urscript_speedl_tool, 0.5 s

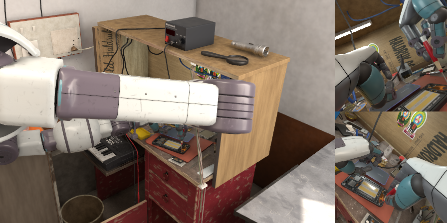R 83 731 1167, -1 100 7, 45 -6 89, 0, tips 22 44 153, 25 70 155, 9 56 79. L 42 764 1287, 70 66 27, -54 74 -39, 0, tips 24 -45 133, 27 -72 135, 9 -54 93. Base. Camera 1592, 1 47 88, 100 -3 0

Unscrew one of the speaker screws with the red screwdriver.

speedl(in_tool([-0.001, -0.007, -0.002, -0.10, -0.12, 1.92]), a=5) # right
rq_move(255) # right
set_thumb([0.000, 0.000, 0.000]) # right
set_index([0.000, 0.000, 0.000]) # right
set_middle([0.000, 0.000, 0.000]) # right
speedl(in_tool([0.000, 0.000, 0.000, 0.00, 0.00, 0.00]), a=5) # left
rq_move(255) # left
set_thumb([0.000, 0.000, 0.000]) # left
set_index([0.000, 0.000, 0.000]) # left
set_middle([0.000, 0.000, 0.000]) # left
set_base([0.000, 0.000, 0.000])
